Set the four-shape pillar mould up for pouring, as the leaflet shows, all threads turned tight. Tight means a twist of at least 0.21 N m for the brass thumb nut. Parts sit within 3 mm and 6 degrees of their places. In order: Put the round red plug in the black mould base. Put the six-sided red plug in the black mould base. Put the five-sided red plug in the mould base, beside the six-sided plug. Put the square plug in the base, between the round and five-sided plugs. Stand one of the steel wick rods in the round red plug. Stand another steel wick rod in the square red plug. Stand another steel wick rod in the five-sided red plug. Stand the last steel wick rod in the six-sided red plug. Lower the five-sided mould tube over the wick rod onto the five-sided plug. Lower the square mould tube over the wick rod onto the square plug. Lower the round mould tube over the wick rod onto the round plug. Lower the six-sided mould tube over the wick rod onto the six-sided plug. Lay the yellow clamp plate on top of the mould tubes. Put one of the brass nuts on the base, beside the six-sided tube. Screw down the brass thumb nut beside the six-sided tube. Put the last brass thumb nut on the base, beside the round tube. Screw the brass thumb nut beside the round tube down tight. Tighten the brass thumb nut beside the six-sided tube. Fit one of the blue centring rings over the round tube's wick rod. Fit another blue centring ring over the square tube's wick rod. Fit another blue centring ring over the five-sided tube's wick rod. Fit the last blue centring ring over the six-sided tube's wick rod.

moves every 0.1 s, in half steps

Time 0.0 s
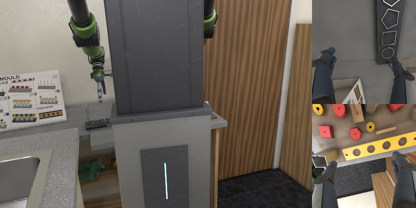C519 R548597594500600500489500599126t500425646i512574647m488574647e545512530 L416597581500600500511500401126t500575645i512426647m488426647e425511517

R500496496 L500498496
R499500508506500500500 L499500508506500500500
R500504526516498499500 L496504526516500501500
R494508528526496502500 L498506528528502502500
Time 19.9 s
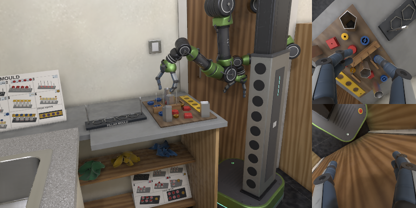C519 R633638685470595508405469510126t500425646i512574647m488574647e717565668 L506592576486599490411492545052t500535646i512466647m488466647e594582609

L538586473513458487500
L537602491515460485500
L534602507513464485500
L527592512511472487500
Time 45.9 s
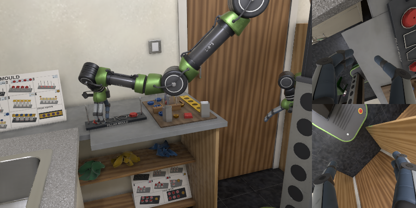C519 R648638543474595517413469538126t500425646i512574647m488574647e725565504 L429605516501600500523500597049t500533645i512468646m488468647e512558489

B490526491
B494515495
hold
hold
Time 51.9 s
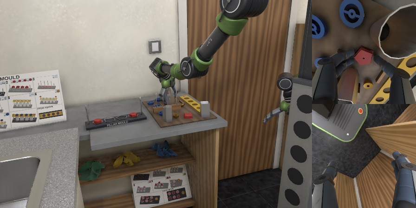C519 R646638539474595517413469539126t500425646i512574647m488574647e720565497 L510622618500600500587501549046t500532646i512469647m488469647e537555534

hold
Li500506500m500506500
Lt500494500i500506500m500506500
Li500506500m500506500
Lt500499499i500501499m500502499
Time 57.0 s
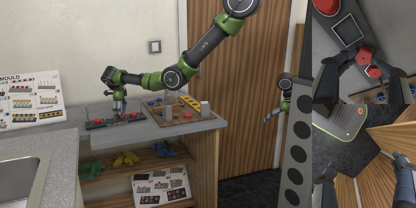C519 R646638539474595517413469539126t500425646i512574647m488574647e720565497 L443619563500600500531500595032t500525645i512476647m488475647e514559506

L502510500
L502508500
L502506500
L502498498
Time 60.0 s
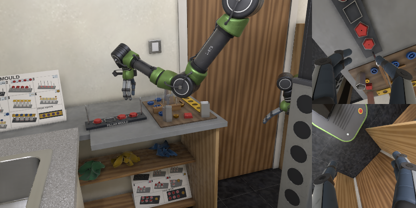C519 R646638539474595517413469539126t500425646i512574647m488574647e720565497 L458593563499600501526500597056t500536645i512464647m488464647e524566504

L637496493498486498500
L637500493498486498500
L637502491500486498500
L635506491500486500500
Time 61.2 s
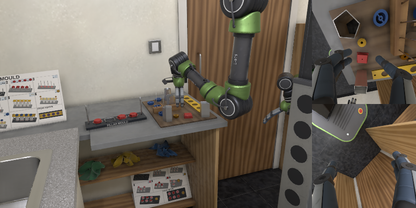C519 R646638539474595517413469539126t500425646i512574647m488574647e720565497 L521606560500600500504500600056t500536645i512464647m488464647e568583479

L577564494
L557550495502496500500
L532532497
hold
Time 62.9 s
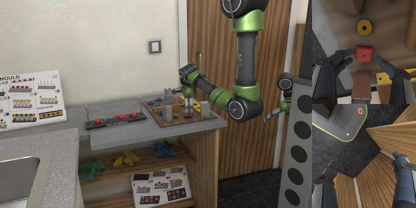C519 R646638539474595517413469539126t500425646i512574647m488574647e720565497 L532620559500600500502500600049t500533645i512467646m488467646e574583469

L500526498t500494499i500505499m500505499
Lt500501500i500501500m500501500
L500504498
hold
Lm500499500
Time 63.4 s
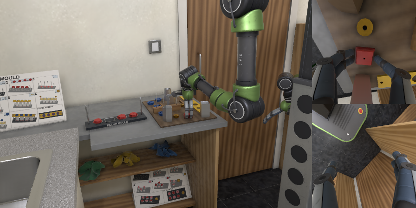C519 R646638539474595517413469539126t500425646i512574647m488574647e720565497 L532622559500600500502500600048t500533645i512469646m488469646e575583468

hold
Lt500496500i500504500m500504500
hold
Lt500496500i500504500
Lt500496500i500504500m500504500
Lt500496500i500504500m500504500
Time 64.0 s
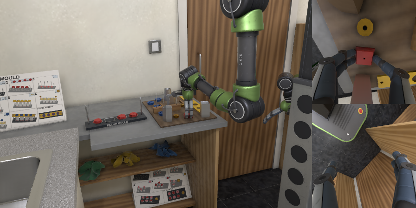C519 R646638539474595517413469539126t500425646i512574647m488574647e720565497 L532622559500600500502500600039t500529645i512473646m488473646e575583468

Lt500496500i500504500m500504500
Lt500499500i500501500m500501500
Lt500495499i500503499m500503499
hold
Lt500494499i500505499m500505499
L500494500t500494498m500505499
L500484498t500493498i500506499m500506499
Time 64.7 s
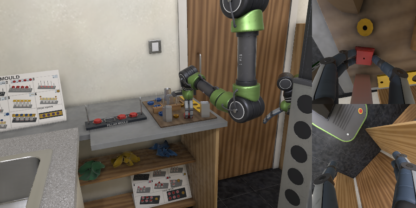C519 R646638539474595517413469539126t500425646i512574647m488574647e720565497 L532622559500600499502501600035t500527645i512474646m488474646e575583469

L490462495502500500500t500492498i500507499m500507499
L475436492506498502500
L453414486512498505500t500491498i500508498m500508498
L433402482513496507500t500490498i500509498m500509498
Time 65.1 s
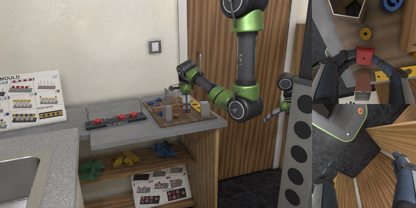C519 R646638539474595517413469539126t500425646i512574647m488574647e720565497 L529614558499600502501498600035t500526645i512475647m488475647e574583470

L413408483514494505500
L393428487508492503500
L376454492502492500500
L366476497496492500500
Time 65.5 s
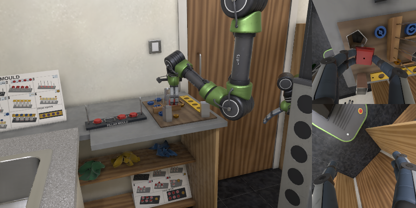C519 R646638539474595517413469539126t500425646i512574647m488574647e720565497 L510601556497600508497492600034t500526645i512475647m488475647e569583477

L362490499496494500500
L360498498496494500500
L360504496498494500500
L360508496498494500500
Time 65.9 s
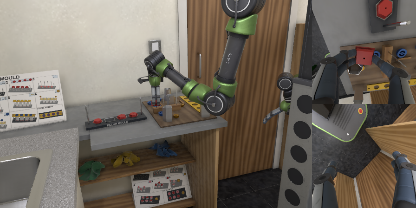C519 R646638539474595517413469539126t500425646i512574647m488574647e720565497 L490601556498600506494494600034t500526645i512475647m488475647e555582487

L362514497498494502500
L362516497498494502500
L364520499500494504500
L363522501500494504500
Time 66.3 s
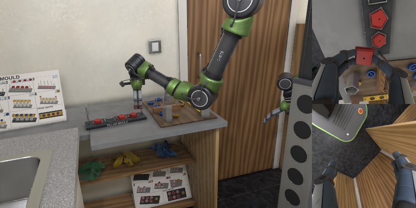C519 R646638539474595517413469539126t500425646i512574647m488574647e720565497 L465604555498600505491495599034t500526645i512475647m488475647e540577494

L365528501498490502500
L367534505498484500500
L371542507496476498500
L377548510496472498500
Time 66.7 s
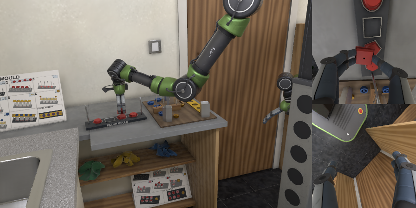C519 R646638539474595517413469539126t500425646i512574647m488574647e720565497 L443610556499600503481497598034t500526645i512475647m488475647e525569499

L393546511496470498500
L413540511496474498500
L439528509496480500500
L467516505
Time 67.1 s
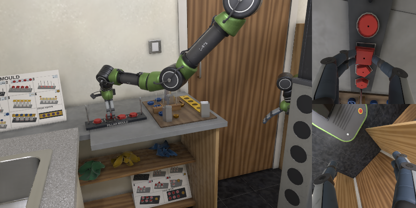C519 R645638539474595517413469539126t500425646i512574647m488574647e720565497 L428617558501600500468500595034t500526645i512475647m488475647e512558503

hold
hold
hold
hold
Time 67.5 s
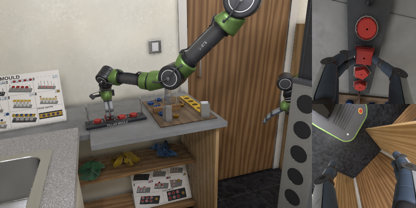C519 R646638539474595517413469539126t500425646i512574647m488574647e720565497 L428617558500600500467500594034t500526645i512475647m488475647e511557504

hold
hold
L504498500
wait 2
L504498498502500500500
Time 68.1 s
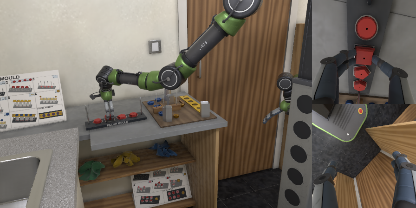C519 R646638539474595517413469539126t500425646i512574647m488574647e720565497 L428617558500600500467500594034t500526645i512475647m488475647e511557504

L506502499502500498500
L506506497
L506510499502498498500
L504512498
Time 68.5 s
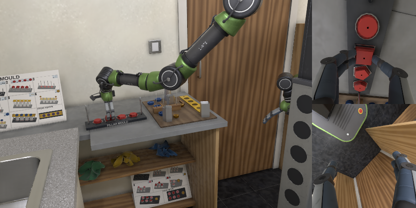C519 R646638539474595517413469539126t500425646i512574647m488574647e720565497 L428618558501600501467500594034t500526645i512475647m488475647e512557504

L504512498
L502510498
L502508498
L502508500
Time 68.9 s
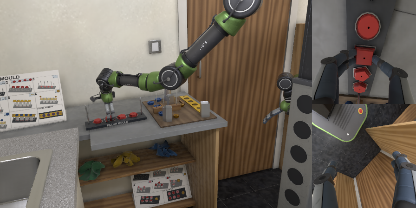C519 R646638539474595517413469539126t500425646i512574647m488574647e720565497 L428620558501600501466499594034t500527645i512475647m488475646e511557504

L502498500
hold
hold
hold
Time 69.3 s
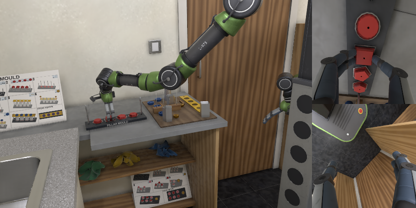C519 R646638539474595517413469539126t500425646i512574647m488574647e720565497 L428620558501600501466500594034t500526645i512475647m488475646e511557504

hold
hold
L502490498
L502484498
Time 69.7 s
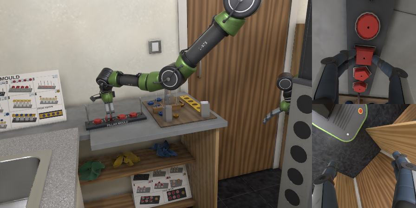C519 R646638539474595517413469539126t500425646i512574647m488574647e720565497 L428619558501600501466499594034t500526645i512475647m488475646e511557504

L502484498
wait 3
L502496500
hold
hold
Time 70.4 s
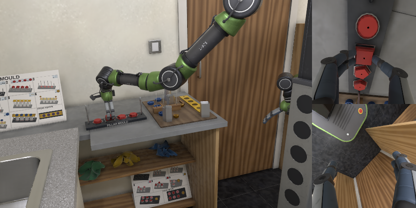C519 R646638539474595517413469539126t500425646i512574647m488574647e720565497 L428618558501600501466499594034t500526645i512475647m488475647e512558504

hold
L500500498
L500504498
L500508498
L500510498500502498500
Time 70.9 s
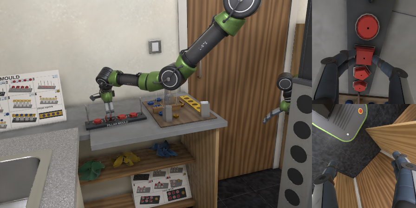C519 R646638539474595517413469539126t500425646i512574647m488574647e720565497 L428618558501600501466499594034t500526645i512475647m488475647e511557504

L502508498
L502508500
L502506500
L502506500
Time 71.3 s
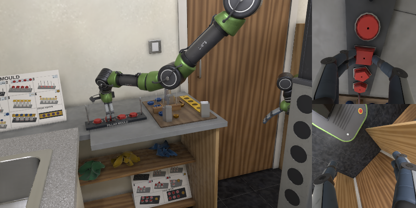C519 R646638539474595517413469539126t500425646i512574647m488574647e720565497 L428620558502600501467500594034t500526645i512475647m488475647e511556504

L502498500
hold
hold
hold
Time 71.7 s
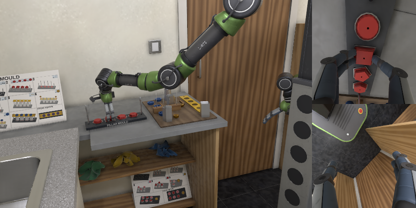C519 R646638539474595517413469539126t500425646i512574647m488574647e720565497 L428620558502600501467500594034t500526645i512475646m488475647e511556504

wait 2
Lt500494499i500505499m500505499
Lt500499500i500501500m500501500
Lt500501500i500499500m500499500
Lt500503500i500497500m500497500
Lt500504500i500496500m500496500
